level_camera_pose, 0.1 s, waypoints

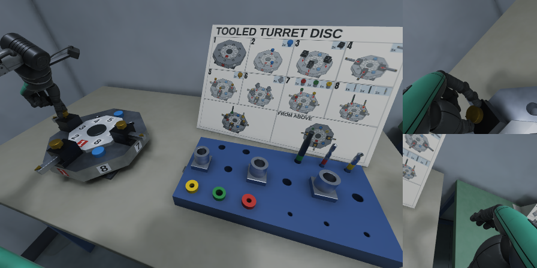R 473 79 85, -1 100 0, 67 0 74, 96, tips 15 -12 123, 21 106 124, 4 106 125, -13 107 122, -28 104 102. L -478 283 481, 0 100 0, 84 0 -53, 5, tips 1 -31 125, 28 -57 126, 7 -44 68, -10 -42 61, -22 -41 56. Base. Head 17 32. Camera 385, -3 64 76, 100 5 0
R618520271499600500567500574096t500500500i500500500m500500500r500500500l500500500 L380571370500600500584500447005t500500500i500500500m500500500r500500500l500500500 B500500500 E500500

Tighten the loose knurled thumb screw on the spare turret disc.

L380571370500600500584500446006t496501500i504497500m500500499l501500499 E496500
